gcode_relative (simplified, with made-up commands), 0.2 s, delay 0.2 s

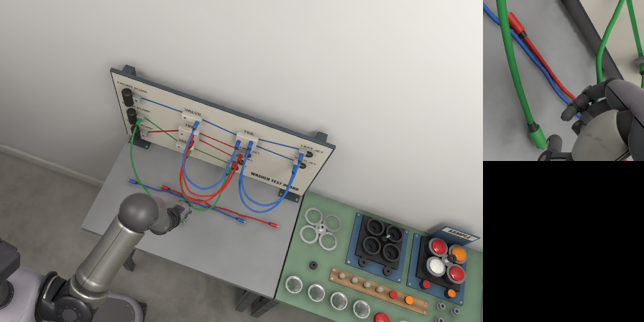R 424 -334 35, -4 -13 -99, 95 -32 0, 11, tips 14 23 90, 14 56 91, 6 37 62, -8 34 55. Base. Camera -23 -455 1443, 45 -3 -89, 15 -98 11

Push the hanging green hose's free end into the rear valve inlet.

G91 G1 X0.6 Y1.0 Z-3.9 A0.0 B0.0 C0.0 S7.2
M100 (thumb) -0.8 -2.4 1.1
M100 (index) -0.7 -0.4 0.4
M100 (middle) 0.0 0.0 0.7
M100 (ring) 0.0 0.0 0.4
